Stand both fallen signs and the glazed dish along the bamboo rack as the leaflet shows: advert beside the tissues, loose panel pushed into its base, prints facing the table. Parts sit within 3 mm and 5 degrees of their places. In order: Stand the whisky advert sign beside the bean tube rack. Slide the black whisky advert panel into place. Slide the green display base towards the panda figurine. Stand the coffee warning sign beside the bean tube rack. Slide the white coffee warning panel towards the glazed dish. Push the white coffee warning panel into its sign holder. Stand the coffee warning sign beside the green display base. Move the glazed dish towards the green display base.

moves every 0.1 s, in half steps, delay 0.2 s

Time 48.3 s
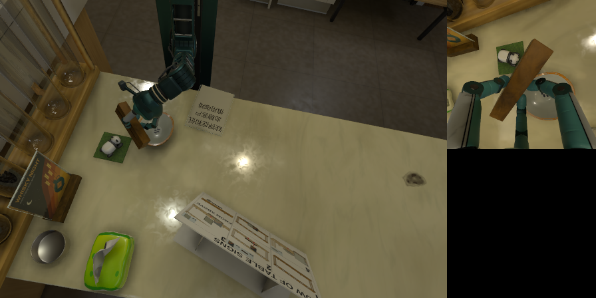C566 R450697369453588491565541564028t500468653i515509648m485509649e483682441

B435498539
B438498537
B444498533
B452499529
B461499522
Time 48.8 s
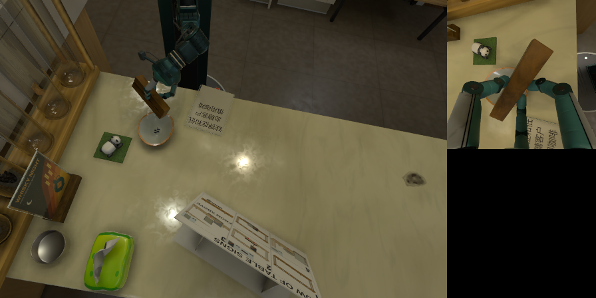C566 R459697396454588485556541571028t500468653i515509648m485509649e483682475

B472499516
B485500509
hold
hold
hold
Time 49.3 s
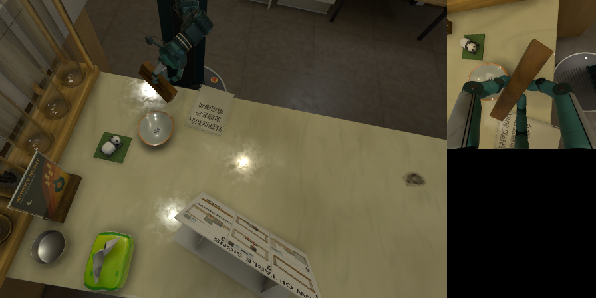C566 R462697407455588483553541574028t500468653i515509648m485509649e482682488

hold
hold
hold
hold
hold
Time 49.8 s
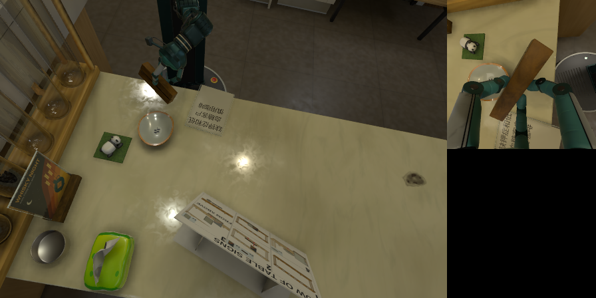C566 R462697407455588483553541574028t500468653i515509648m485509649e482682487

R485504494495510504500
R464510490490522510500
R448514483484532517500
R439518479482538520500
R435520477480540521500
